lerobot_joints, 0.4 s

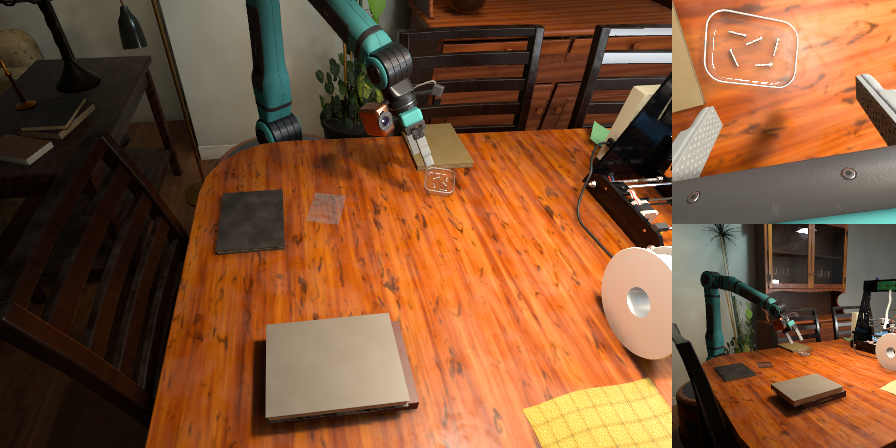R joints -33 -5 120 12 37 113, 561 363 98, 34 38 -86, 94 -4 35, 110. Camera 1381 57 680, -71 8 -69, 11 99 0
{"j1.pos": -33.3, "j2.pos": -5.5, "j3.pos": 119.7, "j4.pos": 12.3, "j5.pos": 36.8, "j6.pos": 113.5, "grip.pos": 100}

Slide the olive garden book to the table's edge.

{"j1.pos": -41.7, "j2.pos": -5.4, "j3.pos": 119.3, "j4.pos": 19.6, "j5.pos": 47.0, "j6.pos": 120.5, "grip.pos": 100}
